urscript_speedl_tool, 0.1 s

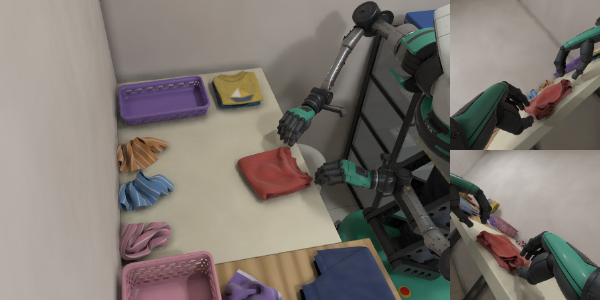R 216 965 1039, -46 66 -59, -40 -75 -53, 21, tips 14 29 125, 21 65 125, 4 65 126, -12 65 122, -28 67 109. L 292 967 878, -78 62 12, 61 79 -10, 20, tips 15 -29 124, 21 -64 125, 4 -64 125, -12 -64 122, -27 -66 109. Base. Camera 1772, 0 69 72, 100 0 0

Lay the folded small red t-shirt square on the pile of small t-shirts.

speedl(in_tool([0.000, 0.000, 0.000, 0.00, 0.00, 0.00]), a=5) # right
rq_move(198) # right
set_thumb([0.000, 0.000, 0.000]) # right
set_index([0.000, 0.000, 0.000]) # right
set_middle([0.000, 0.000, 0.000]) # right
set_ring([0.000, 0.000, 0.000]) # right
set_little([0.000, 0.000, 0.000]) # right
speedl(in_tool([-0.002, 0.002, -0.008, -0.04, 0.01, 0.00]), a=5) # left
rq_move(202) # left
set_thumb([0.000, 0.000, 0.000]) # left
set_index([0.000, 0.000, 0.000]) # left
set_middle([0.000, 0.000, 0.000]) # left
set_ring([0.000, 0.000, 0.000]) # left
set_little([0.000, 0.000, 0.000]) # left
set_base([0.000, 0.000, 0.00])
